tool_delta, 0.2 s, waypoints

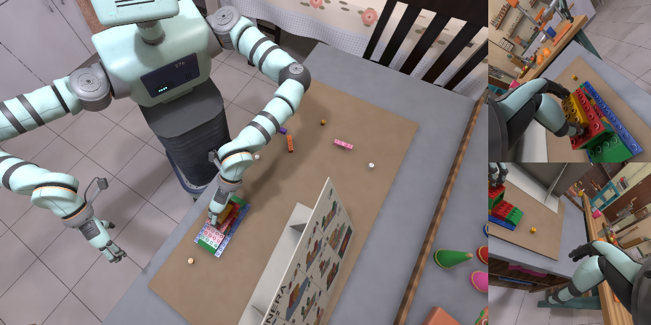R -382 669 105, 0 100 0, 51 0 -86, 76, tips 12 -5 104, 17 84 105, 3 84 105. L -112 720 198, -1 100 -2, 45 2 89, 57, tips 6 -8 104, 18 -77 107, 3 -78 105. Base. Camera 819, -5 90 44, 100 6 0

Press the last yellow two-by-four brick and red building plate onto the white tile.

R499502501500500500501t500500500i500500500m500500500 L500500503500500500501t500501500i500499500m500499500 B500500500
